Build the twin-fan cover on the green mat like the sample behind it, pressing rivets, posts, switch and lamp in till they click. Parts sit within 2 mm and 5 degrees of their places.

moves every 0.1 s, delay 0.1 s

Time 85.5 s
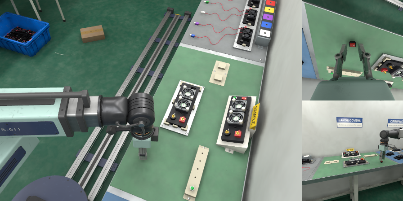C553 R495688340500600500506500600032e470630339

R500514500
R500510500
R500506500
R500503500
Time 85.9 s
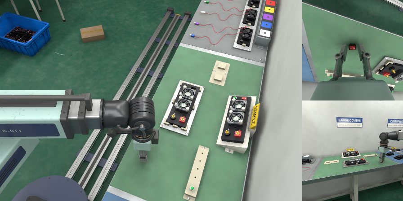C553 R495692340500600500506500600032e470634339

hold
R500501500500500500467
hold
hold
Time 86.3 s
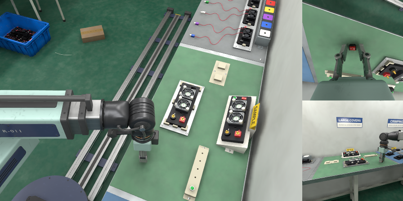C553 R495693340500600500506500600032e470634339

hold
hold
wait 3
R500491500
R502481502500499500500
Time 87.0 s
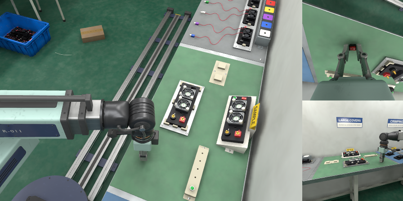C553 R495693340500600500506500600021e470634339

R507468510500495500500
R514460521500490500500
R523463535500483500500
R531471546500477500500
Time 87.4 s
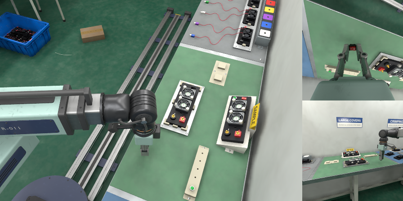C553 R496687341500600500504500600021e472628341

R538482557500472500500
R543490564500468500500
R545494568500466500500
R546496570501466500500
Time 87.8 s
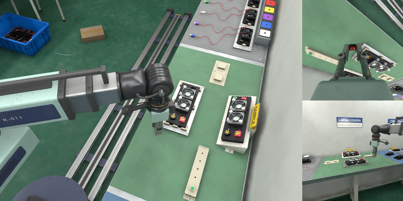C553 R508677358500600499474500597021e484622355

R546496570501466500500
R546496570501466500500
R546496570501466500500
R545497569500466500500
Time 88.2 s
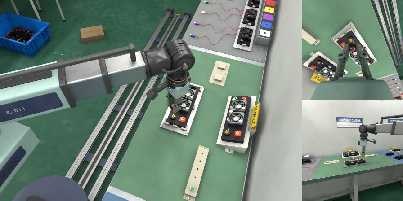C553 R524676380499600499441500580021e500620373

R542500563500469500500
R537504557500472500500
R531514547501477500500
R526523539501481500500
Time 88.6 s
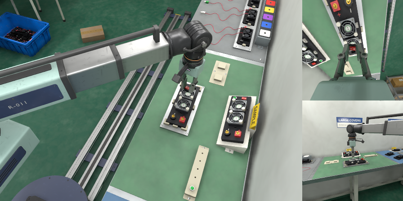C553 R538676400499600499416500555021e515620392

R518528527501487500500
R511527516500492500500
R504519507
hold
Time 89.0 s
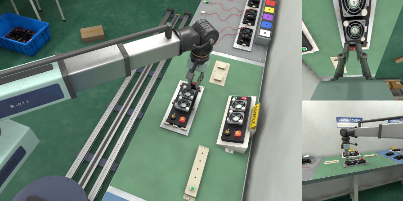C553 R545683410499600499408499540021e522626401

hold
hold
hold
R501502500
R501503500
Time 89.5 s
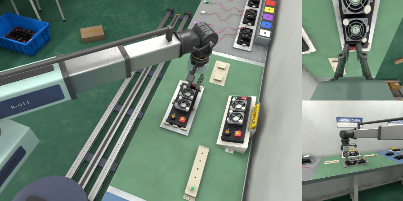C553 R545686411499600499408500538021e522629401

R501506500
R500508500
R500509500
R500509500
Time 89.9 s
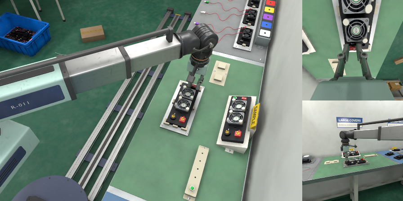C553 R545688411499600499408500539021e523630401

R500507500
hold
hold
hold
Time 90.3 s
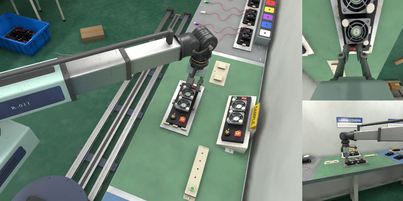C553 R545690411499600499408500539021e523632401

hold
hold
R500500500500500500510
R500500500500500500508
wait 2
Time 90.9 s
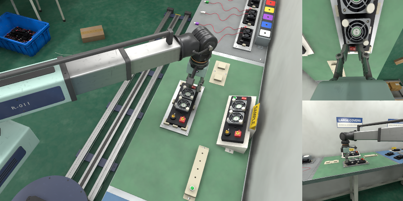C553 R545690411499600499408500539029e523632401

R500499500
R500494500
R500489500501500499500
R500489500
hold
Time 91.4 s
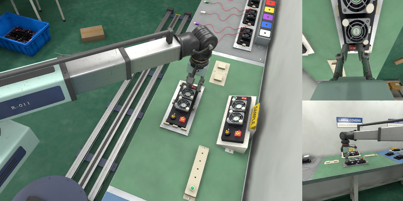C553 R545689411499600499408500539029e523631401

hold
hold
hold
R500500500500500500490
hold
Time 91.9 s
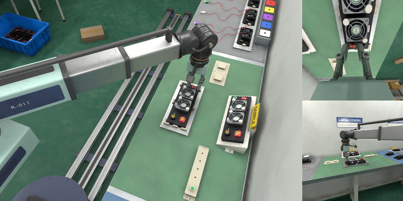C553 R545687411500600500408500539029e522629401

hold
hold
hold
R500503500
R500506501
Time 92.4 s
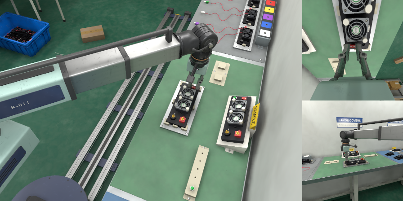C553 R545687411500600500408500539019e522630401

R500508501
R500510501
R500510500
R500511500
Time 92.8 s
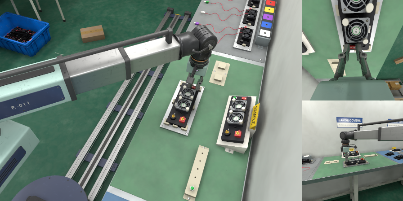C553 R545689411500600500408500539019e522631401

R500513500
R500516500
hold
R500516500499500501497
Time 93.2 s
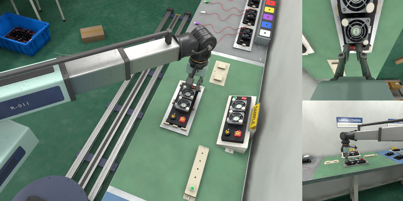C553 R545689411501600500408501539019e522632401

R500515500499500501508
R500515500499500501490
R500516500500500501491
R500516500500500501491
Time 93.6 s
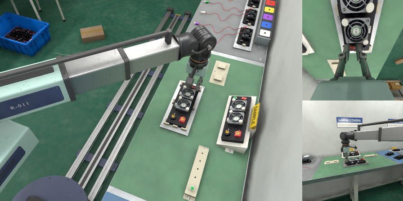C553 R545689411501600500408501539018e522632401

R500516500500500501505
hold
hold
R500515500499500501497
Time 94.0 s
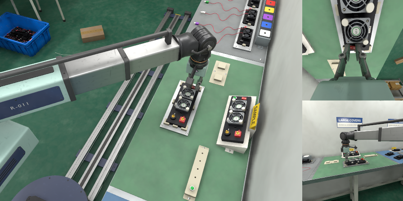C553 R545690411501600500408501539020e522632401

hold
R500515500500500501496
hold
hold
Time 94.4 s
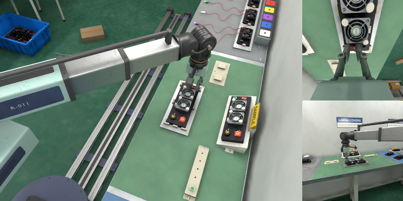C553 R545690411501600500408501539018e522632401

hold
R500507500
R500498499500500500500
R499485496
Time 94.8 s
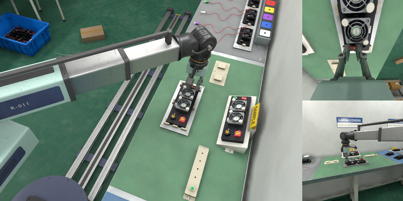C553 R545690411500600500408500539018e522632401

R499472490500500500507
R497465474
R496468457
R494479439
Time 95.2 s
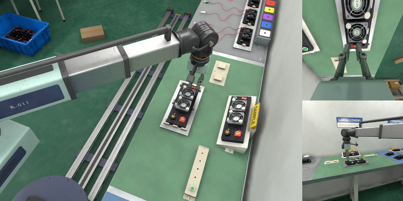C553 R545682407501600500408500539021e521626398

R492489428
R491497421
R491501417
R491502415
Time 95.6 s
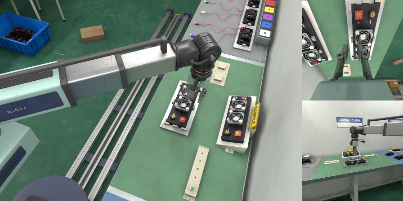C553 R542678384500600501408500539025e518622380

R491503414
R491503414
R491503414
R491503414
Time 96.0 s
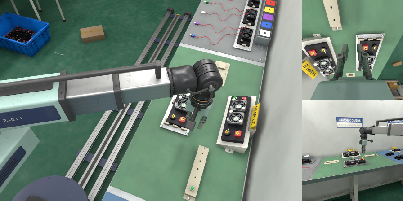C553 R538679357500600501408500539025e514622356

R491503415
R492503420
R492504425
R493508433
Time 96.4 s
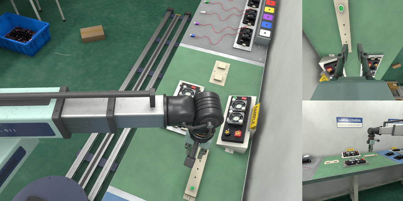C553 R535679331500600501408500539025e510623334

R494512441
R495517456
R497518470
R498515484
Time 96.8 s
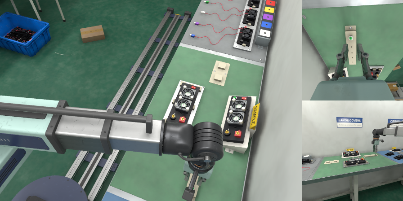C553 R533683314500600501408500539025e508626317

hold
hold
hold
hold
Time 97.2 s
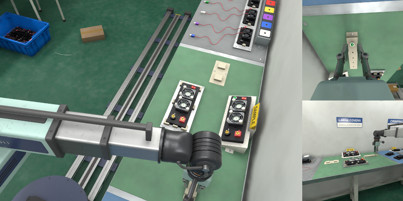C553 R532686310500600500408500538025e507629314

R501505500
R501511500
R501515500
R501515500
R500512500
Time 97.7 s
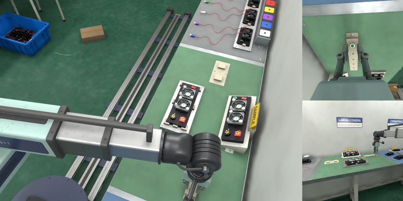C553 R532688310500600500408500539025e507631314

R500508500
hold
hold
hold
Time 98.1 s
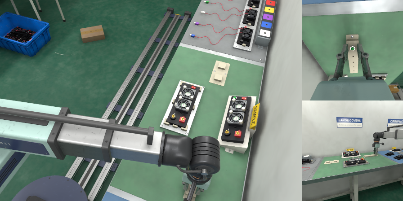C553 R532692310500600500408500539025e508634314

R500500500500500501474
hold
hold
hold
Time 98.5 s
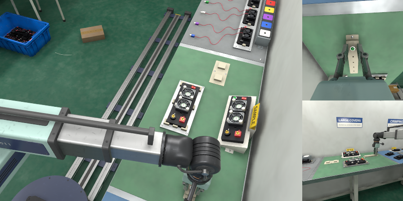C553 R532692310500600500408500539018e508634314

hold
hold
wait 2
R500493500
R500484501
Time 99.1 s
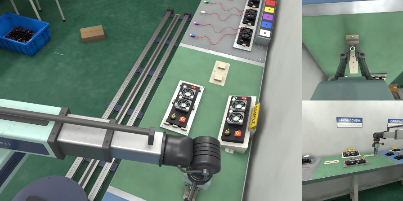C553 R532692310500600500408499539012e508634314

R500471506
R500463513
R501466530
R501473547
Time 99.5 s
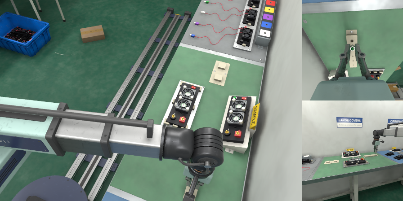C553 R533683312500600500408500539012e508628315

R501484563
R501491572
R501495577500500500500
R502497580
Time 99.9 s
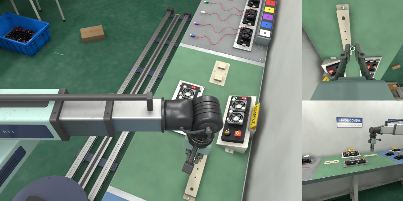C553 R534678332499600500408500539012e509622330

R502497580
R501497581
R501497580
R501497581
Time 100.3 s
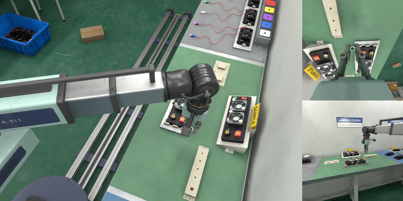C553 R535677357500600499408500539012e510621351

R501497580
R501497581
R501497580
R501497579
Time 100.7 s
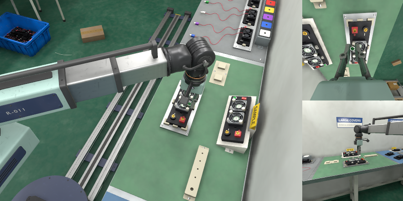C553 R536676383500600499408500539012e512620373

R501499574
R501503567
R501515554
R501526541
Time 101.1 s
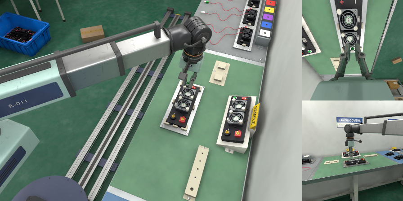C553 R537676406500600499408500539012e514620394

R501530525
R500528513
R500518505
hold
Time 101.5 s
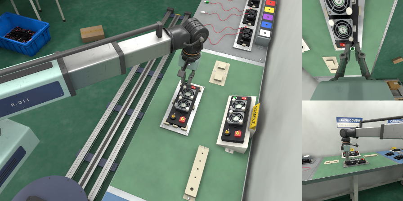C553 R537684414499600500408500539012e515627403

R500504501
hold
hold
hold
R500502500
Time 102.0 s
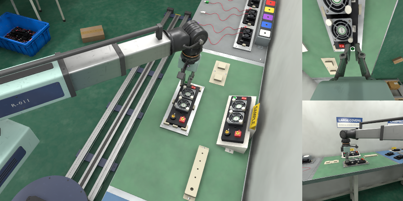C553 R537686414500600500408500539012e515629404

R500504499
R500507499
R500510500
R500512500
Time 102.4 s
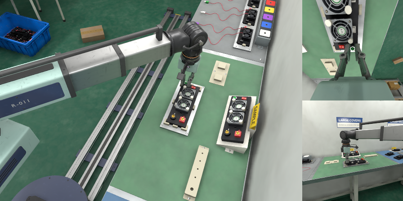C553 R537688414500600500408500539012e515630403

R500513500
R500513500
R500513500
hold
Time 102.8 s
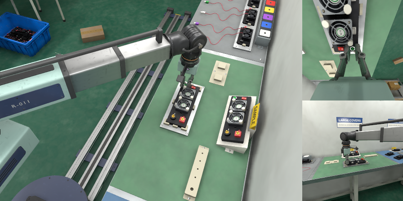C553 R537690414500600500408500539012e515632403

R500513500499500501500
hold
hold
R500506500
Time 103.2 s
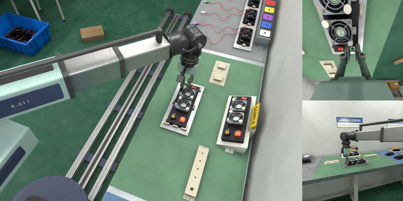C553 R537690414500600500408500539012e515633404

R500501500500500500500
R500500500
R500500500500500500510
R500500500500500500506
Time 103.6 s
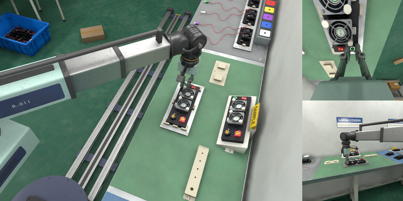C553 R537690414500600500408500539012e515632403

hold
hold
hold
hold
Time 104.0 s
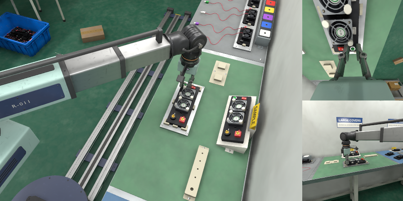C553 R537690414500600500408500539019e515632403

R500491500
R500480500500500500540
R500464500500500500540
R500451500500500500540
R500440500500500500540
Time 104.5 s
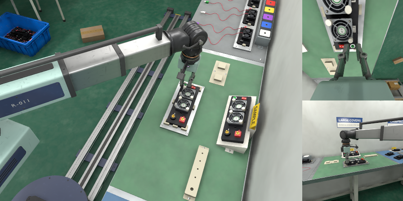C553 R537685414500600500408500539026e515628403

R500436500500500500540
R500444500500500500529
R500457500
R499474500
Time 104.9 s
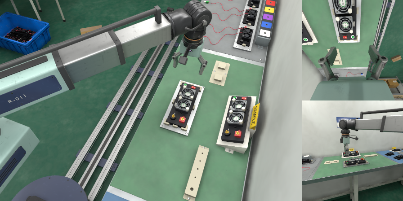C553 R537666414500600500408500539096e515612403

R500486500
hold
R500499500
R500500500
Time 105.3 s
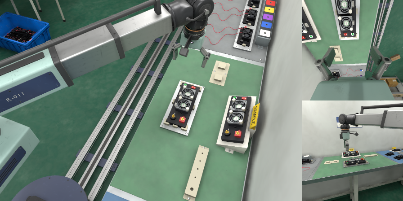C553 R537659414500600500408500539096e515606404

hold
hold
hold
hold
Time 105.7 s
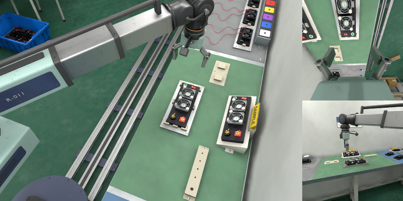C553 R537659414500600500408500539096e515606404

hold
hold
hold
hold
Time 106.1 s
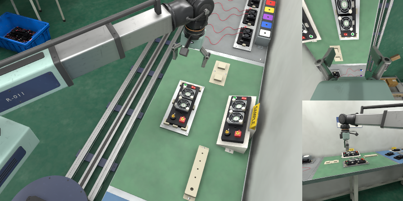C553 R537659414500600500408500539096e515606404

done
